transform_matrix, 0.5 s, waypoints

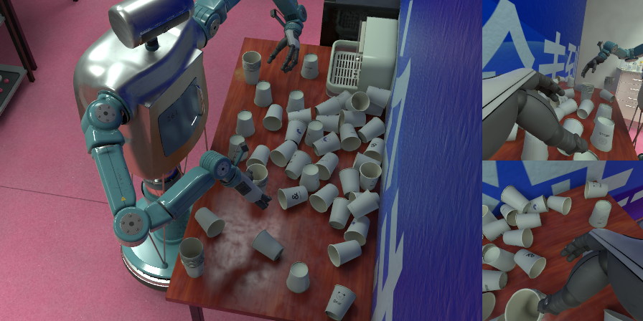R 440 -43 171, -12 69 -72, 83 -33 -45, 81, tips 15 -1 124, 21 95 126, 4 95 126. L 226 454 176, -19 -82 -54, -84 42 -34, 81, tips 15 2 125, 21 -95 126, 4 -95 125. Base. Camera 977 -943 1614, -34 52 -78, 85 52 -3
right matrix: 0.545 0.830 -0.119 0.440 0.649 -0.328 0.687 -0.043 0.531 -0.451 -0.717 0.171; gripper: 0.081; thumb: 0.015 -0.001 0.124; index: 0.021 0.095 0.126; middle: 0.004 0.095 0.126
left matrix: -0.503 -0.843 -0.193 0.226 -0.388 0.420 -0.821 0.454 0.772 -0.338 -0.538 0.176; gripper: 0.081; thumb: 0.015 0.002 0.125; index: 0.021 -0.095 0.126; middle: 0.004 -0.095 0.125
base: 0.000 0.000 0.000

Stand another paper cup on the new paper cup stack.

right matrix: 0.919 0.395 -0.017 0.476 0.329 -0.739 0.588 -0.092 0.219 -0.545 -0.809 0.147; gripper: 0.082; index: 0.021 0.096 0.126; middle: 0.004 0.096 0.126
left matrix: -0.857 -0.506 -0.100 0.334 -0.337 0.696 -0.634 0.416 0.390 -0.509 -0.767 0.152
